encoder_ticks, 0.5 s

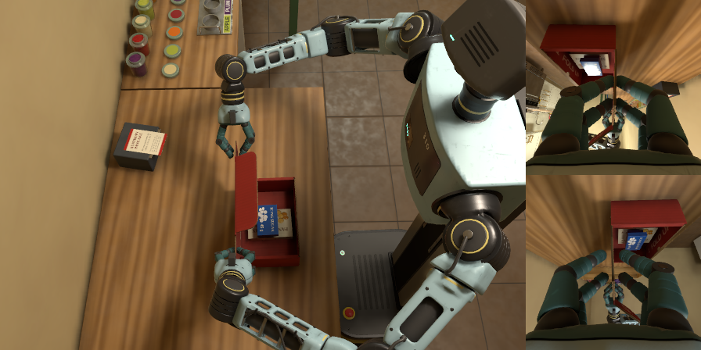R joints 38 40 -38 84 89 -80 -157, 511 -158 1041, -1 64 -77, -100 1 2, 15, tips 19 -16 131, 19 15 130, -19 15 130, -19 -15 130. L joints 58 48 -70 83 107 -65 -159, 514 141 1041, -2 -64 -77, 100 -2 -2, 0, tips 19 9 128, 19 -5 128, -19 -6 128, -19 7 128. Torso joints 872. Base. Camera 434 512 2184, 1 -46 -89, -100 3 -3
2476,2509,1613,3002,3056,1140,259,15,19,-16,131,19,15,130,-19,15,130,-19,-15,130,2705,2591,1253,2990,3263,1306,241,0,19,9,128,19,-5,128,-19,-6,128,-19,7,128,872,0,0,2048

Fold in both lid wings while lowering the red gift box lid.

2476,2508,1612,3002,3055,1142,259,0,19,1,124,19,-9,120,-19,-10,119,-19,10,119,2705,2591,1253,2991,3263,1305,241,0,19,-6,121,19,20,111,-19,18,112,-19,-19,110,872,0,0,2048
